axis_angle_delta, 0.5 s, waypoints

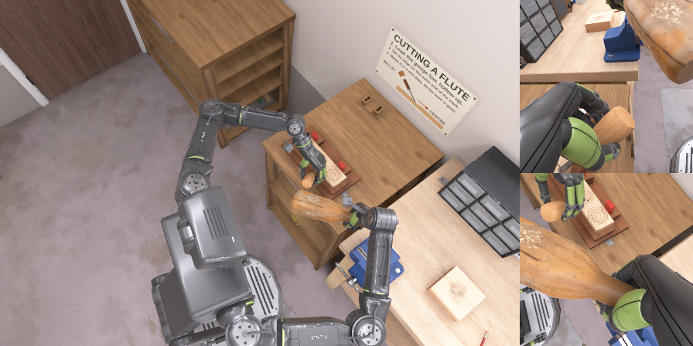R 472 -25 1070, -45 -7 -89, 65 66 -38, 0, tips 15 46 120, 21 51 124, 3 44 121, -12 46 118, -27 55 108. L 451 202 986, -29 -29 -91, -66 75 -3, 32, tips 13 -23 124, 21 -71 126, 4 -70 125, -13 -66 122, -27 -66 109. Base. Camera 95 -264 2278, 14 39 -91, 93 -38 -2

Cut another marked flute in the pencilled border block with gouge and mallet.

right position: 2.0 2.0 -1.5; rotation: 0.02 -0.42 -0.91 5.0; thumb: 0.7 3.0 -1.7; index: -0.3 -3.5 -2.3; middle: 0.2 -0.6 -0.4; little: 0.0 0.0 0.0
left position: 0.1 -0.1 -0.6; rotation: 0.47 0.12 0.87 1.3; gripper: 1.7; thumb: 0.4 -3.6 -1.4; index: -0.1 2.1 -0.6; middle: 0.0 1.1 -0.4; ring: 0.1 0.7 -0.2; little: 0.0 0.0 0.0
base: 0.0 0.0 0.0
